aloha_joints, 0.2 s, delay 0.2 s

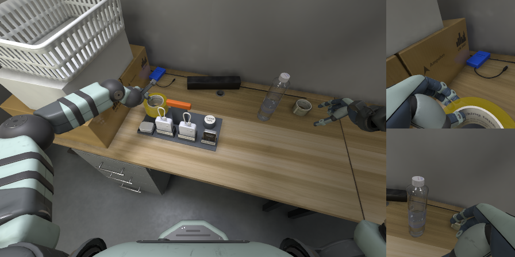R joints 149 21 -48 116 -49 6 5, 474 -402 984, 28 50 -82, 86 -50 -1, 48, tips 12 -2 105, 12 81 105, 5 37 62, -9 34 55. L joints 82 36 85 76 43 35 -6, 678 196 846, 35 -42 -84, -71 -71 6, 12, tips 13 -27 104, 20 -51 105, 5 -52 104, -8 -36 47. Torso joints 702. Base. Head 0 56. Camera 126 -1 1423, 56 0 -83, 0 -100 0
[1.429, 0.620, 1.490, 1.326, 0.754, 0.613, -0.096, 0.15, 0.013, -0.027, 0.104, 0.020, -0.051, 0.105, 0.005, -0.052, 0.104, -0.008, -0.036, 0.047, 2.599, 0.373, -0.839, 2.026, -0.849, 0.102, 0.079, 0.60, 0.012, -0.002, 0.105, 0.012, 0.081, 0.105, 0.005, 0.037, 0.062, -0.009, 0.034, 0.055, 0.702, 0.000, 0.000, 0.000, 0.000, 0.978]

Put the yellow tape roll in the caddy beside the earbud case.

[1.396, 0.609, 1.459, 1.296, 0.688, 0.606, -0.117, 0.00, 0.017, -0.056, 0.090, 0.018, -0.038, 0.100, 0.004, -0.038, 0.097, -0.008, -0.037, 0.047, 2.599, 0.373, -0.839, 2.026, -0.849, 0.102, 0.078, 0.59, 0.012, -0.002, 0.105, 0.013, 0.081, 0.105, 0.005, 0.036, 0.061, -0.009, 0.034, 0.056, 0.702, 0.000, 0.000, 0.000, 0.002, 0.976]
